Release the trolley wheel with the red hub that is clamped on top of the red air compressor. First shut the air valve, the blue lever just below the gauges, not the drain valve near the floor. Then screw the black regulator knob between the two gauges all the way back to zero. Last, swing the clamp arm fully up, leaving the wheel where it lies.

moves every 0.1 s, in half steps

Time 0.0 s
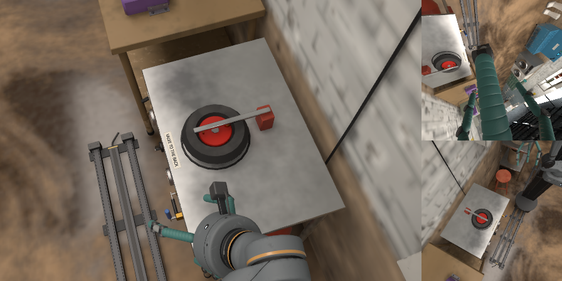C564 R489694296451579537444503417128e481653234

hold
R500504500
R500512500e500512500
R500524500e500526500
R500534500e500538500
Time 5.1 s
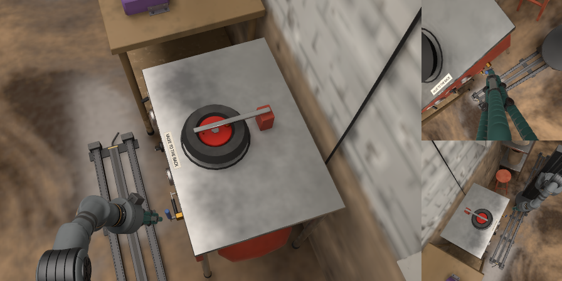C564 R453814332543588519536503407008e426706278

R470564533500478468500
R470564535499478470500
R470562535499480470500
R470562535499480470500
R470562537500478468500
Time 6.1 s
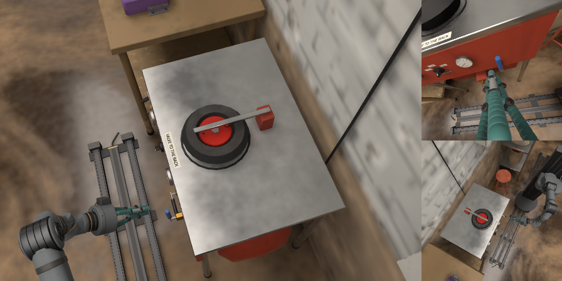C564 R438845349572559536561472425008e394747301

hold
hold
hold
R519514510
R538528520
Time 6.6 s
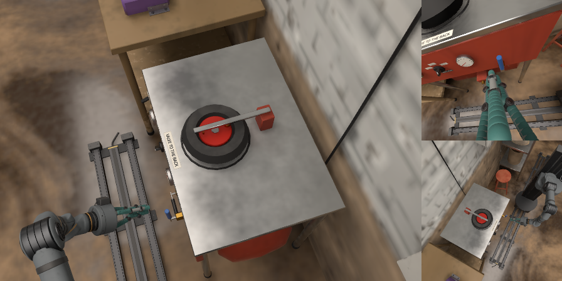C564 R439847350572559537561472426008e395749302

R555540528
R561546533
R565548533
R561546529
R550534503
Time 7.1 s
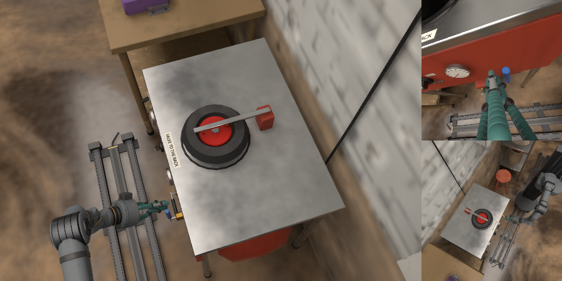C564 R455859358572559536560472425008e408761309

R537516476
R525504454
R529502439
R535508419
R537514416
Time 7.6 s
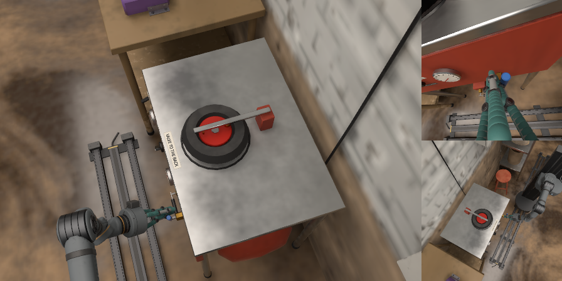C564 R460861351571558540563474427007e411760310

R537524418
R537530418
R535540421
R532548425
R525550436
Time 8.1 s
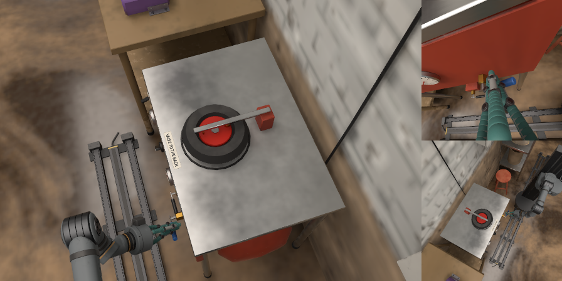C564 R465868338571557540562475426007e412767310

R518548448
R508534463
hold
hold
hold
R498518482
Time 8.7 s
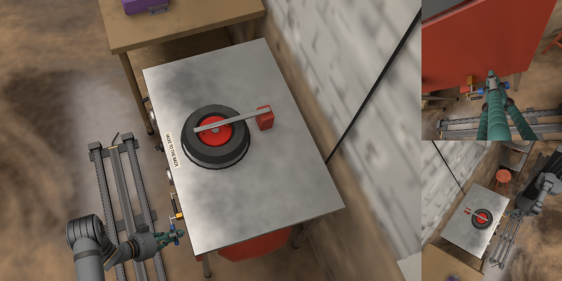C564 R467873333572557539561474425007e412772310

R498524482
R498526482
R498526484
R498528484
R498528484
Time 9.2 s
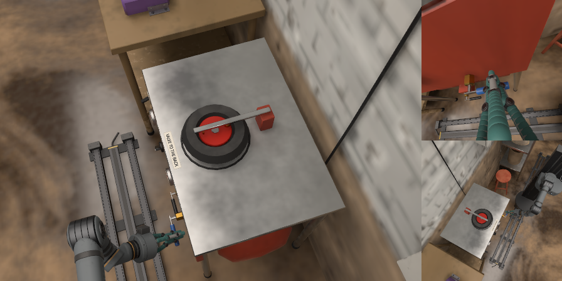C564 R468875333572557539561474425007e413774310

R498528486
R496528485494500501500
R496530485
R500502502500500500500
hold
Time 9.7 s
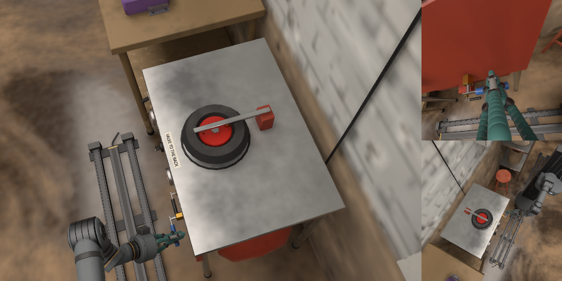C564 R468876333573557538560474424007e413775310

hold
hold
hold
hold
R481480494
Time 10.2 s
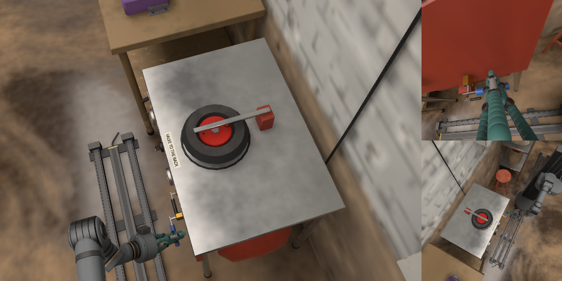C564 R468876333573557538560474424007e413776310

R465460488500500496540
R463456486504504484540
R471468485507508473540
R475478485510508467537
R480482484510508465500
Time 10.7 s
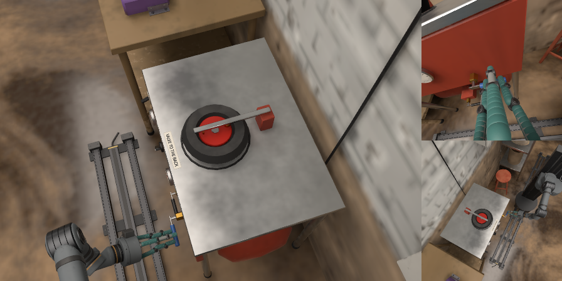C564 R459867329584539537550467420034e397777305

R482484484510508465500
R480486484512508465500
R480486484512508465500
R482486484510508467500
R485488486507506473500
